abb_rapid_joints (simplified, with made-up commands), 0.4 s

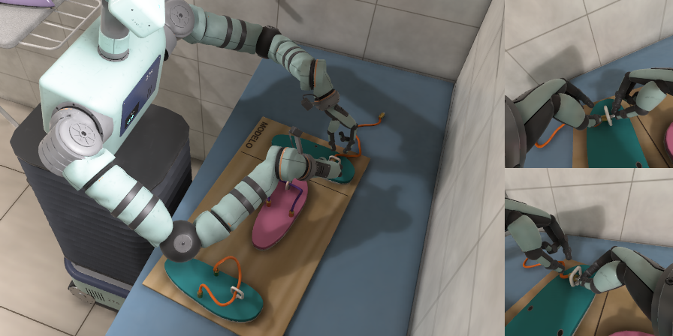R joints 67 23 -45 89 49 -63 102, 612 94 851, 3 72 -69, 100 -4 0, 0, tips 12 34 103, 15 42 105, 5 38 53. L joints 59 48 -31 105 70 -86 91, 618 135 878, 8 -42 -91, -99 -11 -3, 8, tips 12 -24 104, 13 -54 105, 5 -36 63. Torso joints 153. Base. Camera 683 -774 1874, -20 60 -78, 94 35 3
T_ROB_R: MoveAbsJ [66.8,23.0,-45.1,89.2,48.8,-62.7,102.3], v10, fine, tool0;
T_ROB_R: g_MoveTo 0.0;
T_ROB_R: Set_thumb [11.7,34.3,103.5];
T_ROB_R: Set_index [14.7,42.1,104.9];
T_ROB_R: Set_middle [5.5,38.0,52.7];
T_ROB_L: MoveAbsJ [59.2,48.2,-31.1,105.2,69.6,-85.6,91.4], v10, fine, tool0;
T_ROB_L: g_MoveTo 8.4;
T_ROB_L: Set_thumb [12.5,-24.2,104.5];
T_ROB_L: Set_index [13.1,-54.0,105.2];
T_ROB_L: Set_middle [5.4,-36.5,62.6];
Set_torso [152.7];
Set_base [0.0,0.0,0.0];

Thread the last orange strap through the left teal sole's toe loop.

T_ROB_R: MoveAbsJ [66.2,23.9,-44.8,90.4,49.2,-63.0,102.2], v20, fine, tool0;
T_ROB_R: g_MoveTo 0.1;
T_ROB_R: Set_thumb [13.6,42.1,101.0];
T_ROB_R: Set_index [15.4,33.5,101.3];
T_ROB_R: Set_middle [5.5,37.5,52.9];
T_ROB_L: MoveAbsJ [57.9,49.8,-26.6,102.8,78.0,-78.6,82.4], v50, fine, tool0;
T_ROB_L: g_MoveTo 10.2;
T_ROB_L: Set_thumb [12.6,-24.2,104.5];
T_ROB_L: Set_index [12.1,-56.0,105.2];
T_ROB_L: Set_middle [5.3,-36.8,62.2];
